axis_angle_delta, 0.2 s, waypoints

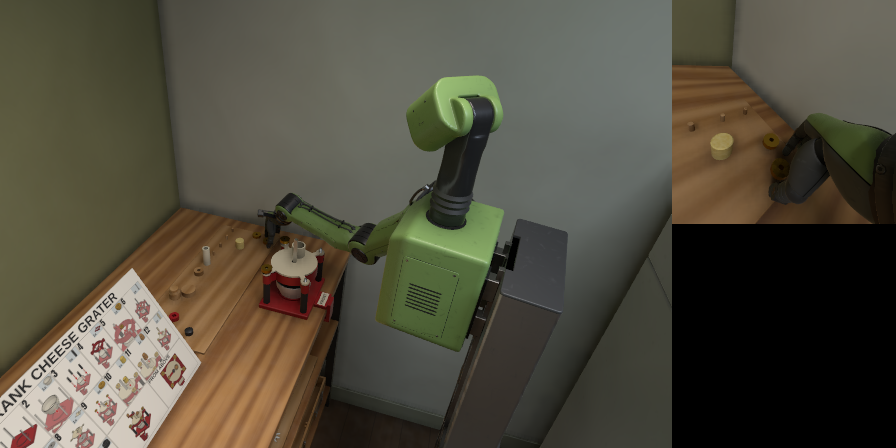R 644 -418 888, 16 13 -98, 59 -81 -1, 29, tips 14 16 124, 15 77 125, 6 44 74, -10 40 66. Base. Camera -23 720 1849, 29 -78 -56, -91 -41 9

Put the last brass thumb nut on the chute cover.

position: 0.0 0.0 -0.4; rotation: -0.56 -0.66 0.50 0.6; gripper: 2.9; thumb: 0.0 0.0 0.0; index: 0.0 0.0 0.0; middle: 0.0 0.0 0.0; ring: 0.0 0.0 0.0
base: 0.0 0.0 0.0
